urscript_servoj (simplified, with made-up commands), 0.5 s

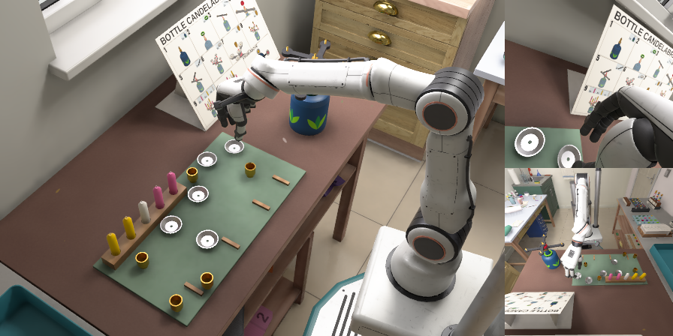R joints 11 6 107 -39 45 37, 631 -158 873, -1 2 -100, 74 -67 -2, 43, tips 21 35 177, 33 99 178, 9 98 178, -14 57 94, -30 55 85. Torso joints 321. Camera 187 834 1934, 24 -62 -75, -93 -37 1
servoj([0.1970, 0.0987, 1.8685, -0.6864, 0.7811, 0.6442])
rq_move(175)
set_thumb([0.021, 0.035, 0.177])
set_index([0.033, 0.099, 0.178])
set_middle([0.009, 0.098, 0.178])
set_ring([-0.014, 0.057, 0.094])
set_little([-0.030, 0.055, 0.085])
set_torso([0.321])

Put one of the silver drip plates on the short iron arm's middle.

servoj([0.2059, 0.1037, 1.8964, -0.6640, 0.7216, 0.6410])
set_index([0.033, 0.098, 0.178])
